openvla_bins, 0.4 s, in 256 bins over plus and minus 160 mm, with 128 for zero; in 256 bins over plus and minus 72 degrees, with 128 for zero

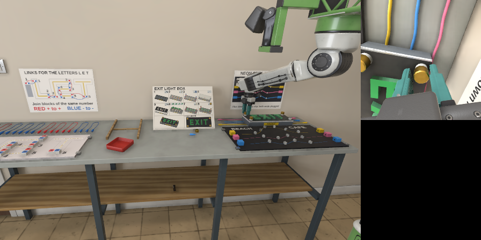R 495 -57 1474, -2 93 36, -47 -33 82, 31. Base. Camera 537, 2 -93 -36

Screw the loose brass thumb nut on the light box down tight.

128 128 128 127 164 142 53 128 128 128
